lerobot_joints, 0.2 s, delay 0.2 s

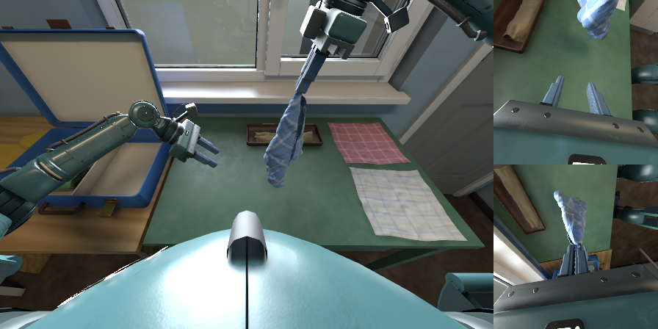R joints 103 36 -75 91 -70 100 -29, 461 -113 1096, -1 26 -97, -100 -1 1, 2. L joints 53 45 -57 98 99 -67 -51, 470 101 871, 0 -71 -71, -100 -1 0, 44. Torso joints 341. Base. Head 0 50. Camera 107 0 1265, 65 0 -76, 0 -100 0
{"right_j1.pos": 102.7, "right_j2.pos": 35.7, "right_j3.pos": -74.5, "right_j4.pos": 91.2, "right_j5.pos": -70.2, "right_j6.pos": 99.5, "right_j7.pos": -28.8, "right_grip.pos": 2, "left_j1.pos": 52.9, "left_j2.pos": 45.5, "left_j3.pos": -56.9, "left_j4.pos": 97.7, "left_j5.pos": 99.5, "left_j6.pos": -67.3, "left_j7.pos": -51.1, "left_grip.pos": 40, "t1.pos": 341.5, "forward.pos": 0.0, "left.pos": 0.0, "turn_left.pos": 0.0, "pan.pos": 0.1, "tilt.pos": 49.8}

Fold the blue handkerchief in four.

{"right_j1.pos": 102.7, "right_j2.pos": 35.7, "right_j3.pos": -74.5, "right_j4.pos": 91.2, "right_j5.pos": -70.2, "right_j6.pos": 99.5, "right_j7.pos": -28.8, "right_grip.pos": 0, "left_j1.pos": 52.9, "left_j2.pos": 45.5, "left_j3.pos": -56.9, "left_j4.pos": 97.7, "left_j5.pos": 99.5, "left_j6.pos": -67.3, "left_j7.pos": -51.1, "left_grip.pos": 40, "t1.pos": 341.5, "forward.pos": 0.0, "left.pos": 0.0, "turn_left.pos": 0.0, "pan.pos": 0.1, "tilt.pos": 49.8}
